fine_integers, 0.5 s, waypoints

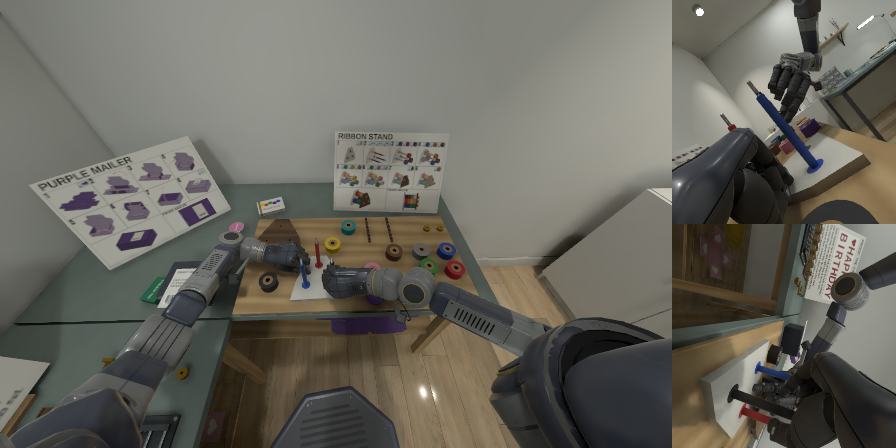R 430 -52 90, 82 28 -50, -32 95 0, 15, tips 15 26 124, 15 69 127, 6 44 73, -10 40 66, -21 39 59. L 487 24 27, -16 -63 -76, 20 73 -65, 0, tips 21 -44 80, 17 -51 125, 6 -44 75, -10 -40 66, -23 -38 59. Base. Camera 110 -13 641, 67 -10 -73, -15 -99 0
43038,-5242,9033,-3443,20758,1939,1539,1486,2607,12383,1513,6927,12669,642,4365,7258,-996,4034,6602,-2137,3884,5866,48654,2377,2717,-3817,-28460,10561,0,2127,-4425,8012,1667,-5089,12533,588,-4359,7475,-979,-4030,6596,-2269,-3850,5943,0,0,0

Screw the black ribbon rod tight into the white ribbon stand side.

43556,-5668,8983,-7810,19858,4326,1345,1511,2877,12385,1502,6937,12667,641,4362,7378,-999,4039,6609,-2169,3945,5948,48310,2341,1452,-3801,-28475,10295,0,2097,-4387,7978,1761,-4430,12244,589,-4360,7467,-1021,-4053,6560,-2268,-3850,5935,-7,-5,-3
